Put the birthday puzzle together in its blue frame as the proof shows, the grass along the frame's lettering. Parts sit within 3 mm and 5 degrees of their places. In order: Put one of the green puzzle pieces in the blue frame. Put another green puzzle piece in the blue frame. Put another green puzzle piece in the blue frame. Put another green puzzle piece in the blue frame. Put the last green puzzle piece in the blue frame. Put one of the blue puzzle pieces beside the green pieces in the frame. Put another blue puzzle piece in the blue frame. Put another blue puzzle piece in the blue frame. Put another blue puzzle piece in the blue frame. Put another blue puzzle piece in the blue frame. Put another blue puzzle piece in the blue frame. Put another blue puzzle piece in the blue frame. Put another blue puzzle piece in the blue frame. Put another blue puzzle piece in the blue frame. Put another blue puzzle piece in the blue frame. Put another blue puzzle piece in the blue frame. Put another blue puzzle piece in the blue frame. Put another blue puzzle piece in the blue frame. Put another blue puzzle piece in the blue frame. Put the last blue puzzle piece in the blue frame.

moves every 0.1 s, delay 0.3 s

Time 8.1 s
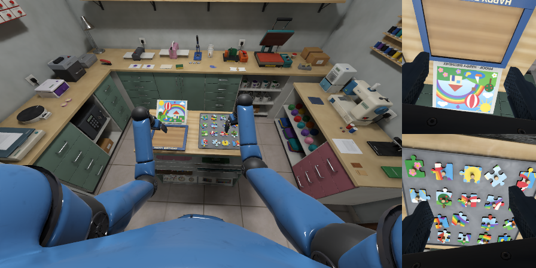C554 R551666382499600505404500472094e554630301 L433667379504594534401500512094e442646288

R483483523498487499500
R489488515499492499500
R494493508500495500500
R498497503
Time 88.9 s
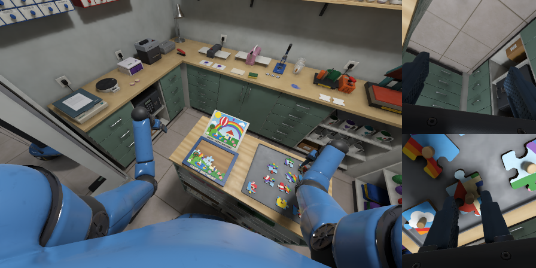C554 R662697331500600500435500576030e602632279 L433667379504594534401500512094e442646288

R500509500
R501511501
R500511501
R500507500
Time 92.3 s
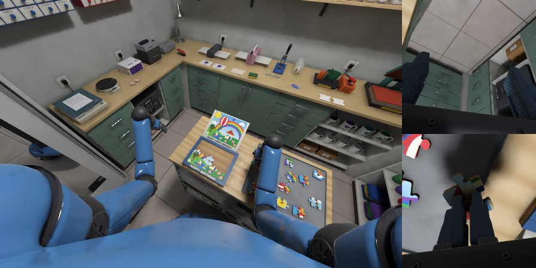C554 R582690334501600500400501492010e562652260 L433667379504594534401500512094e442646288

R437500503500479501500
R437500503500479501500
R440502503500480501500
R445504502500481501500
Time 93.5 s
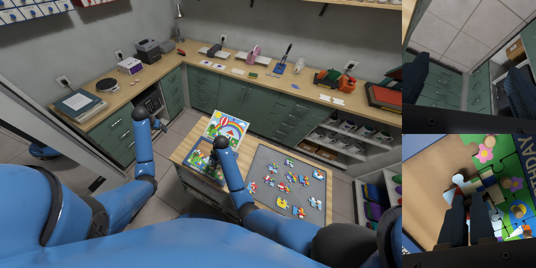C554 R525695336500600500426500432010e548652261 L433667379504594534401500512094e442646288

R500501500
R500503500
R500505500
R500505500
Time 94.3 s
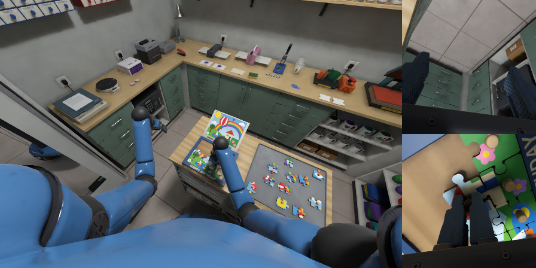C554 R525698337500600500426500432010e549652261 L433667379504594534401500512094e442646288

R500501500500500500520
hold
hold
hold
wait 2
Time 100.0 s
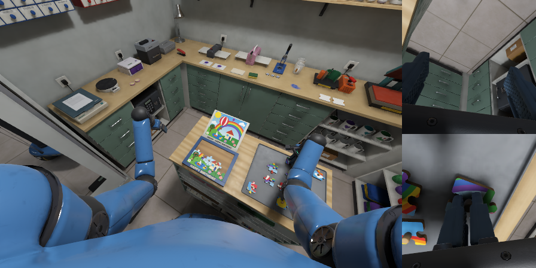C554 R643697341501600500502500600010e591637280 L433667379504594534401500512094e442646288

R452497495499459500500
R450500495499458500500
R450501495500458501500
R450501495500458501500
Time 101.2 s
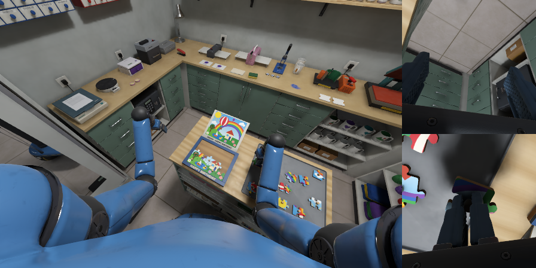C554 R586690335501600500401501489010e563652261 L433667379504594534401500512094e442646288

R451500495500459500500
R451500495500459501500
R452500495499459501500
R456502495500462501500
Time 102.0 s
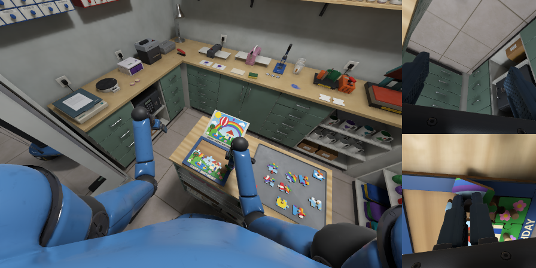C554 R543691331500600500480500402010e554654254 L433667379504594534401500512094e442646288

R499507500
R501504500500500500500
hold
hold
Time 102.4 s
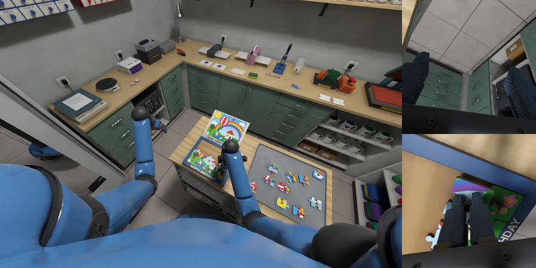C554 R535695330500600500502500400010e552654254 L433667379504594534401500512094e442646288

hold
R500501499
R500502499
R500504500
R500506500
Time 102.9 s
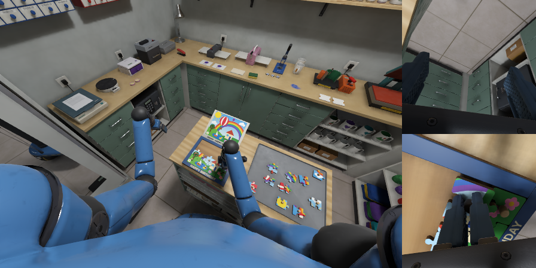C554 R536696330500600500502500400010e552654254 L433667379504594534401500512094e442646288

R500507500
R501506499
hold
R500501500
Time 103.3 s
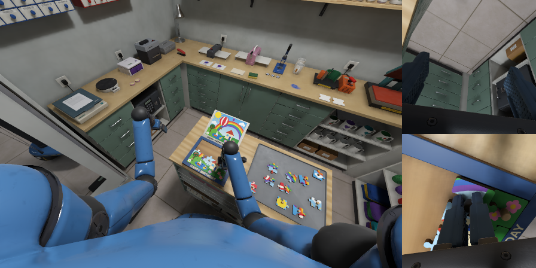C554 R535698330500600500502500400010e552654254 L433667379504594534401500512094e442646288

hold
hold
R500500500500500500520
hold
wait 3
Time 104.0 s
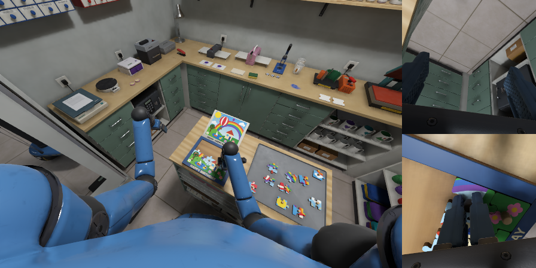C554 R536699330500600500502500400010e553654253 L433667379504594534401500512094e442646288

hold
R500499500
R500496500
R501493499500501500500
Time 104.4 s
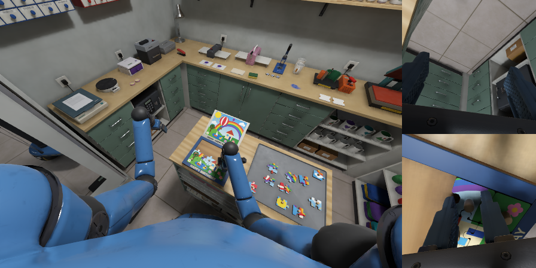C554 R536699330500600500502500400030e553654253 L433667379504594534401500512094e442646288

R505490498500504500500
R512488495500510500500
R529488488500521500500
R545491482500533500500
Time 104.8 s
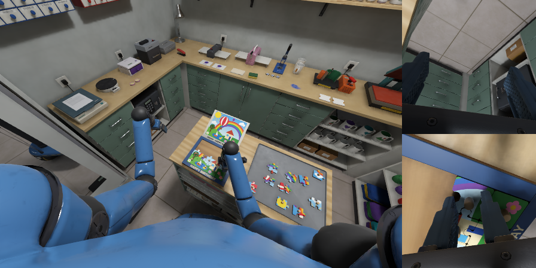C554 R536697330500600500501500400030e553654253 L433667379504594534401500512094e442646288

R555496478500541500500
R560499476500544500500
R561500475500545500500
R561500476499546499500
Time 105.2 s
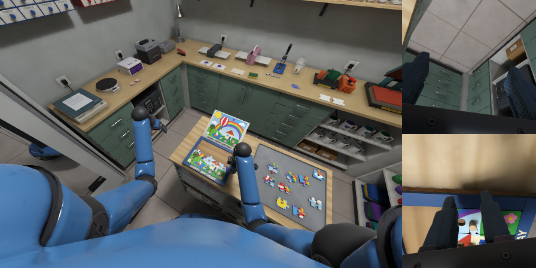C554 R551693324500600500463500407030e555654248 L433667379504594534401500512094e442646288

R561500476499546499500
R562500476499546499500
R562500475499546499500
R562500475500546499500
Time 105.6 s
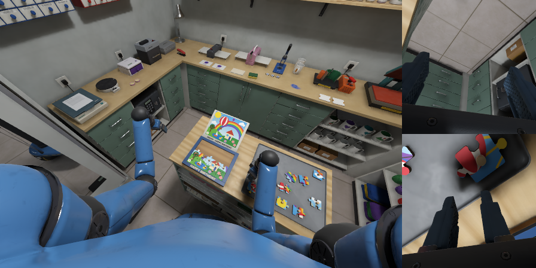C554 R578693314499600500412499452030e556655240 L433667379504594534401500512094e442646288

R563500475500547499500
R563500476499547499500
R563500476499546499500
R563500476499546499500
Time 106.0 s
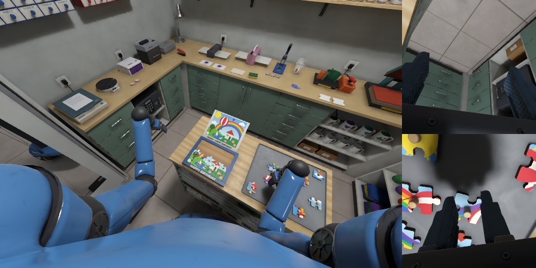C554 R604693303499600501402499520030e557655241 L433667379504594534401500512094e442646288

R562501476499546499500
R562503476499545499500
R558505477499542499500
R550507480499537499500
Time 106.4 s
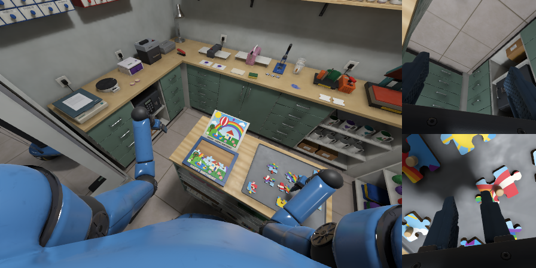C554 R632693292499600500438499579030e567654247 L433667379504594534401500512094e442646288

R534506486500525499500
R518505493500513499500
R507502498500506499500
hold
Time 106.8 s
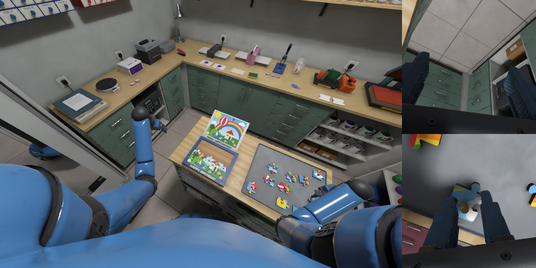C554 R654696283499600500492500600030e581650251 L433667379504594534401500512094e442646288

hold
hold
R500506499
R500511500
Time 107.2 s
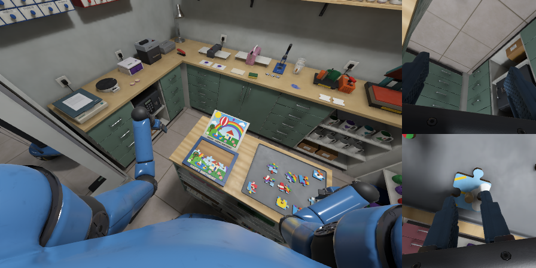C554 R657696282500600500501500600030e585649251 L433667379504594534401500512094e442646288

R500512500
R500510500
R500506500
hold
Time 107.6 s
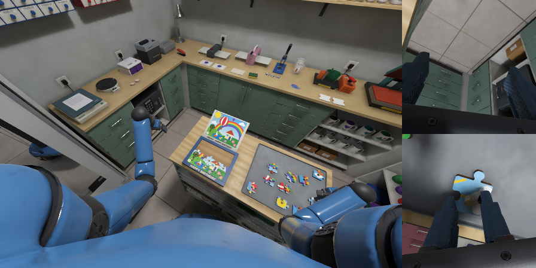C554 R657700282500600500500500600030e584649251 L433667379504594534401500512094e442646288

hold
hold
R500499500500500500470
hold
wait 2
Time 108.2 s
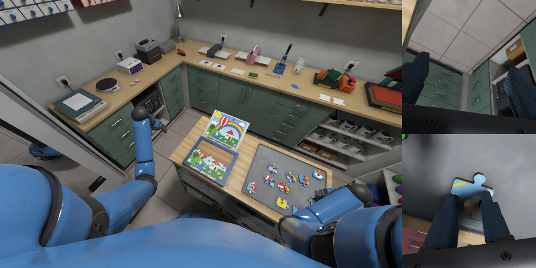C554 R657702282500600500500500600030e584650251 L433667379504594534401500512094e442646288

hold
hold
R500497499
R500492499
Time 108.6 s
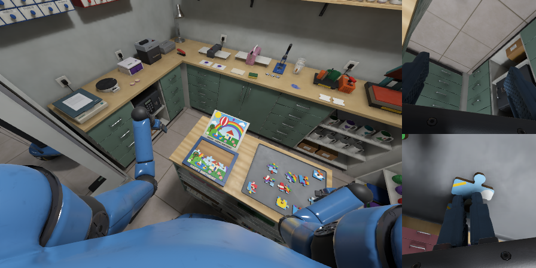C554 R657702282500600500500500600010e584650251 L433667379504594534401500512094e442646288

R497485501500498500500
R493478504500496500500
R481478510500490500500
R466482518500481500500
R454489524500474500500
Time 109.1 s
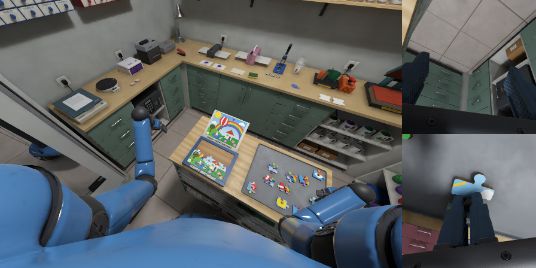C554 R657698282500600500499500600010e584650251 L433667379504594534401500512094e442646288

R448495528500471501500
R445499529500470501500
R445501529500469500500
R445501529500468501500
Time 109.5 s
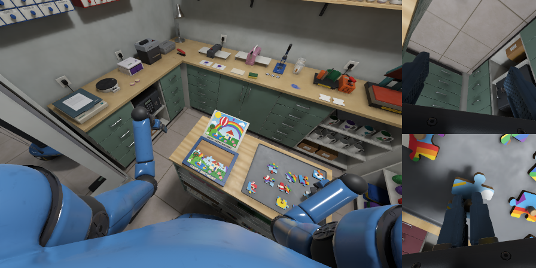C554 R643690289501600500473500596010e576652250 L433667379504594534401500512094e442646288

R445500530500469501500
R445500530500469501500
R444501529500469501500
R444501530501469501500
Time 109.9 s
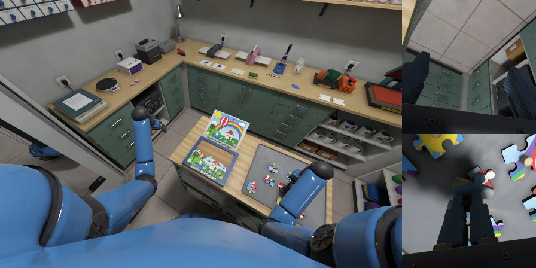C554 R619690302501600500432501574010e565654248 L433667379504594534401500512094e442646288

R445500530501469501500
R445500529500469501500
R445500530500468501500
R445500530500469501500
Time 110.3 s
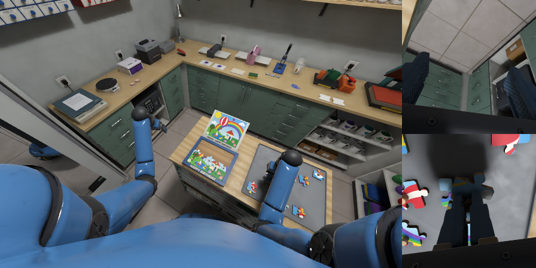C554 R595690315501600500406501535010e560654247 L433667379504594534401500512094e442646288

R444500530501469501500
R444500531501469501500
R444500530500469501500
R445500530500469501500
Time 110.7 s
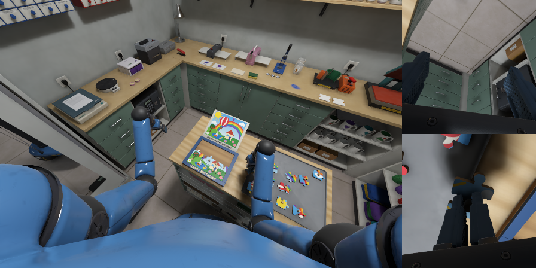C554 R571690328501600499401501488010e558654252 L433667379504594534401500512094e442646288

R445500530500469501500
R444500531500468501500
R444500531501468501500
R444499530501469500500
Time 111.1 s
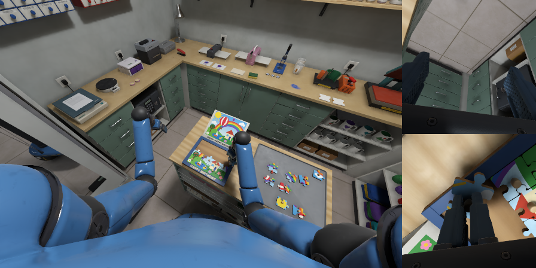C554 R547690341500600500417500444010e553651264 L433667379504594534401500512094e442646288

R444499530501469500500
R446500529500470501500
R451502526500473501500
R463505520501479501500
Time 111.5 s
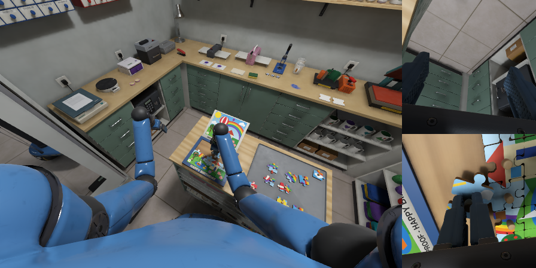C554 R522690354501600500452500412010e544645278 L433667379504594534401500512094e442646288

R478509512501488501500
R490510506501494501500
R497508502
R500505501
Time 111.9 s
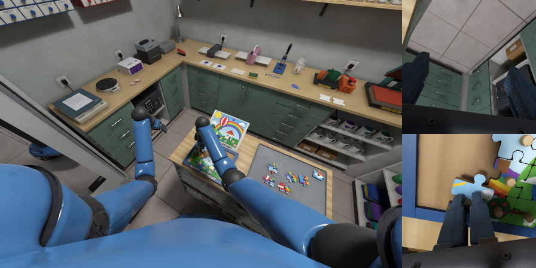C554 R502692364501600499490500400010e533635291 L434667379504594534401500512094e443646288

hold
hold
R500500500
hold
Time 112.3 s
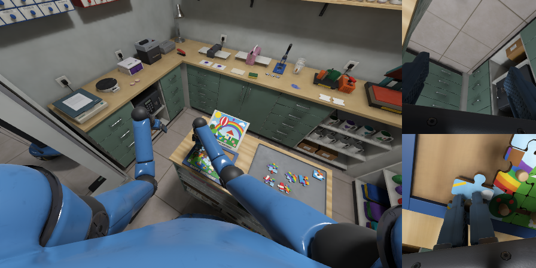C554 R499695366500600500496500400010e531633293 L433667379504594534401500512094e442646288

R500501499
R500502499
R500503500
R500504500
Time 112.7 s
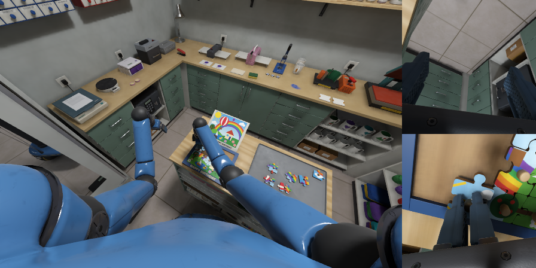C554 R499696366500600500495500400010e532633293 L433667379504594534401500512094e442646288

R500505500
R500506500
R500504500
hold
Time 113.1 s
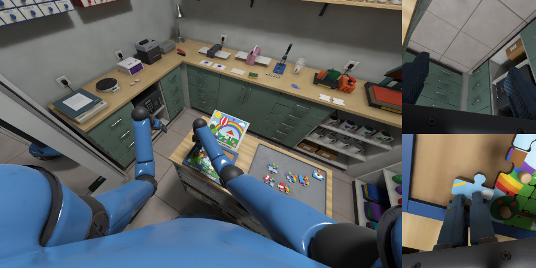C554 R499697366500600500495500400010e531633293 L433667379504594534401500512094e442646288

R500500500
hold
hold
R500500500500500500520
hold
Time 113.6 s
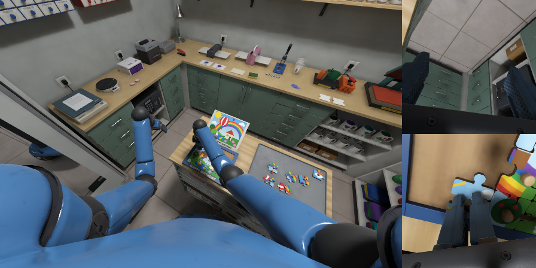C554 R499699366500600500495500400010e531633293 L433667379504594534401500512094e442646288

hold
hold
hold
hold
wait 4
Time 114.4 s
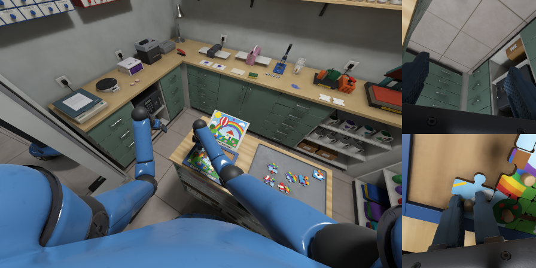C554 R499699366500600500495500400024e531632293 L433667379504594534401500512094e442646288

R500498499
R500495499
R503492498500501500500
R507489496
R518488491500503500500
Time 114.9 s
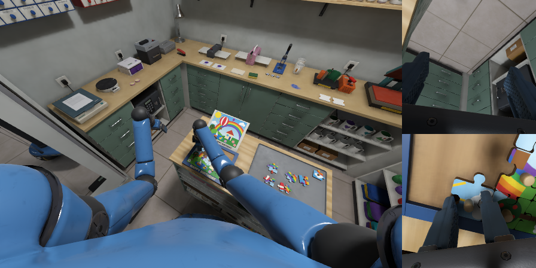C554 R499698366500600500495500400030e531633293 L433667379504594534401500512094e442646288

R534490483500506500500
R546494476499508500500
R553498472499509500500
R556500470500509499500
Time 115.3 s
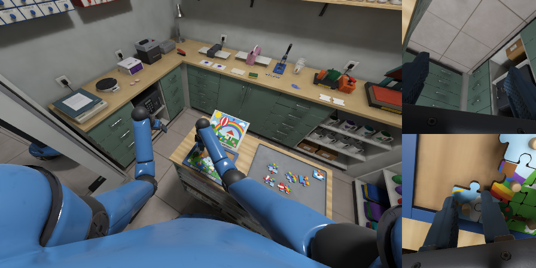C554 R505694363500600501492501400030e534636290 L434667379504594534401500512094e443646288

R556501470500509499500
R556500470499510500500
R556500470499510500500
R556501471500509499500
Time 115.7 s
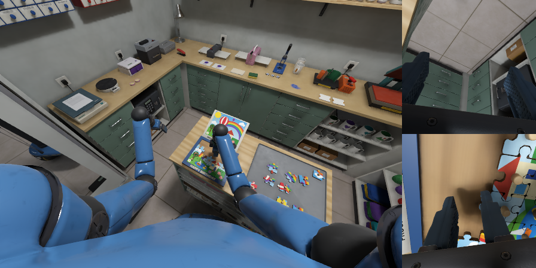C554 R528693351500600501478501402030e545646276 L433667379504594534401500512094e442646288

R556501471500509499500
R557500470499510499500
R556500470499510499500
R556501471500510500500
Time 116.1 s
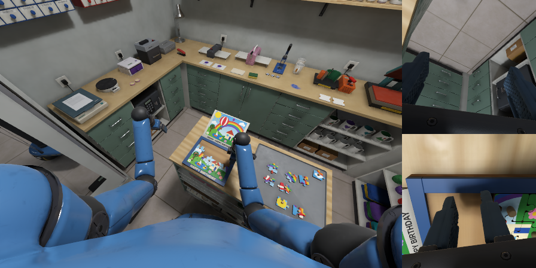C554 R552693338500600501465501407030e554652262 L433667379504594534401500512094e442646288

R556501471500509500500
R557500470499509499500
R557500470499510499500
R556501471500510499500
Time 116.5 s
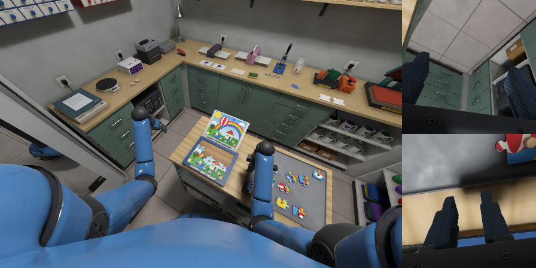C554 R577693326499600501451500413030e558654251 L433667379504594534401500512094e442646288

R556503471500509499500
R554505472499509499500
R550507474499509499500
R539507480499507499500
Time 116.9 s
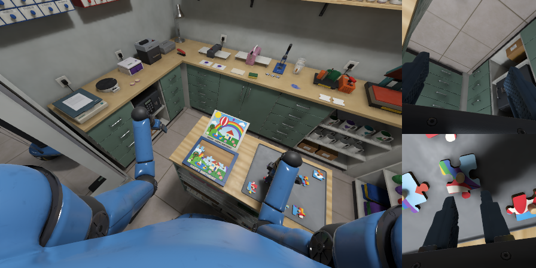C554 R601693313499600501439500421030e560654247 L433667379504594534401500512094e442646288

R524506488
R511504494500501499500
R503502498500501499500
hold
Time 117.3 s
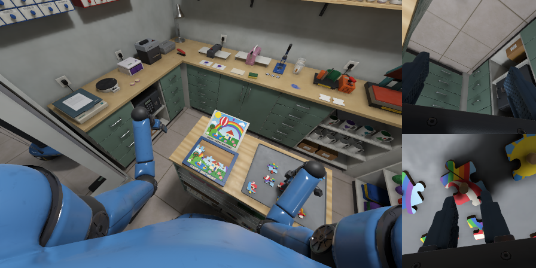C554 R620696303499600500430499428030e565654248 L433667379504594534401500512094e442646288

hold
R501500500
hold
hold
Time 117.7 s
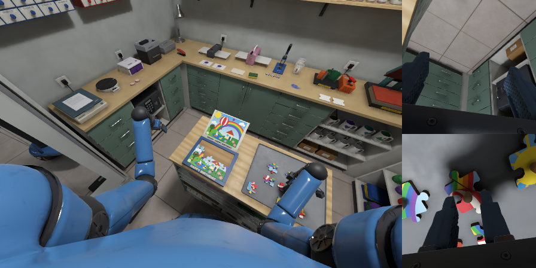C554 R622697302500600500430500429030e565654248 L433667379504594534401500512094e442646288

R501499500
hold
hold
R500500500
hold
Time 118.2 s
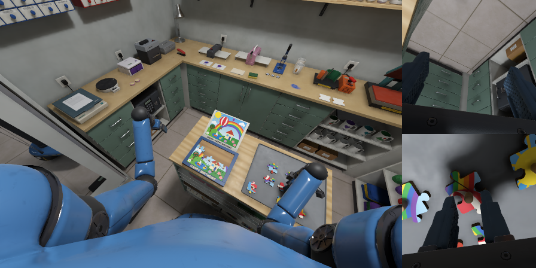C554 R622697302500600500430500429030e565654248 L433667379504594534401500512094e442646288

R500501500
R500505500
R500510499
R500511499
R500510500
R500506500
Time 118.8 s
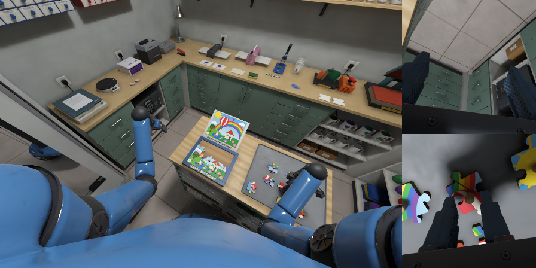C554 R622698302500600500430500429030e565654248 L433667379504594534401500512094e442646288

hold
hold
hold
hold
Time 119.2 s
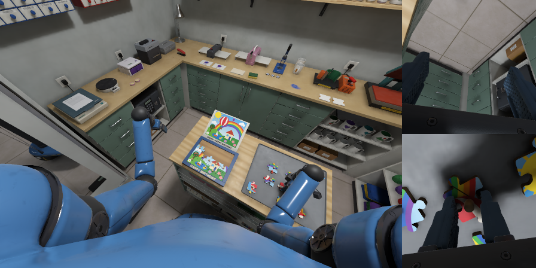C554 R622702302500600500430500429030e565654247 L433667379504594534401500512094e442646288

hold
R499499500
hold
hold
hold
R500500500500500500470
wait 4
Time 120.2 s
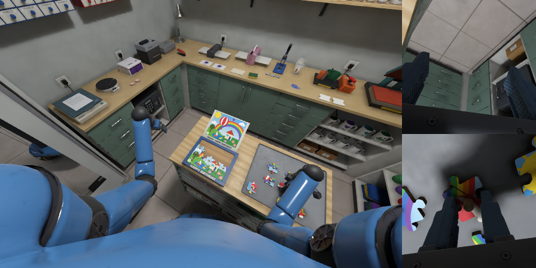C554 R622702302500600500430500429030e565654247 L433667379504594534401500512094e442646288

hold
R500497499
R500491499
R497485501500501500500
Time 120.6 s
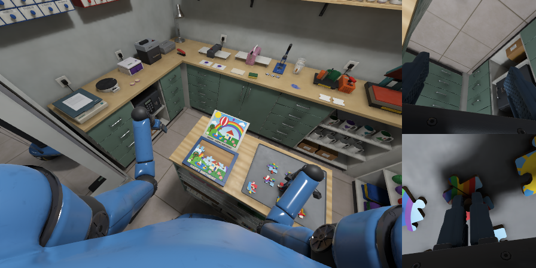C554 R622702302500600500430500429010e565654247 L433667379504594534401500512094e442646288

R493479504500503500500
R482478510500508500500
R466482518500514500500
R453489523500519500500
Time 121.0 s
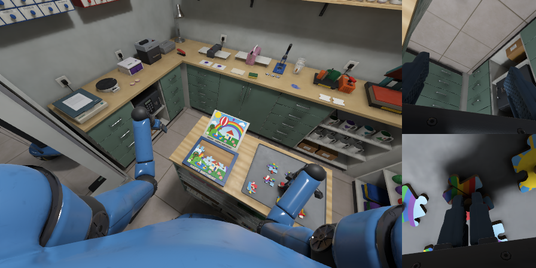C554 R621698302500600500429500429010e565654247 L433667379504594534401500512094e442646288

R446495527500522501500
R444499529500524501500
R444501529500524501500
R444501529501524501500
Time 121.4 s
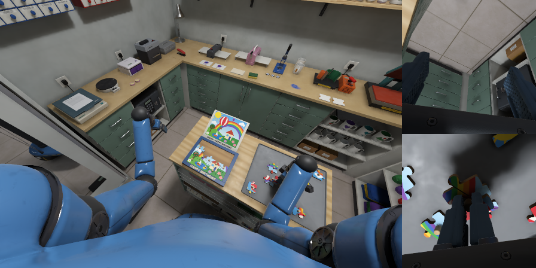C554 R608690309501600500417501445010e562654247 L433667379504594534401500512094e442646288

R443500530501524501500
R443500530500524501500
R443500529500524501500
R443500529501524501500
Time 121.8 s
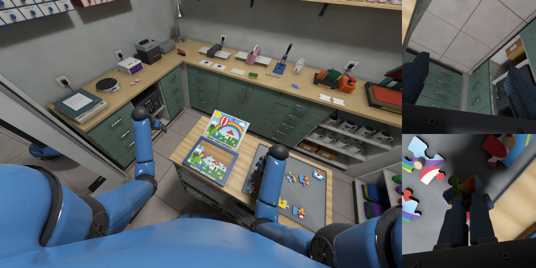C554 R583690322501600500403501478010e559654249 L433667379504594534401500512094e442646288

R443500530501525501500
R443500530500525501500
R443500530500524501500
R443499530501524501500
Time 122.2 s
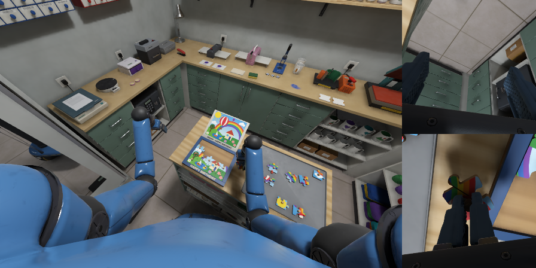C554 R558690335501600500401501514010e556653258 L433667379504594534401500512094e442646288

R443499530501524500500
R445501528500523500500
R450502526501521501500
R462505520501516501500
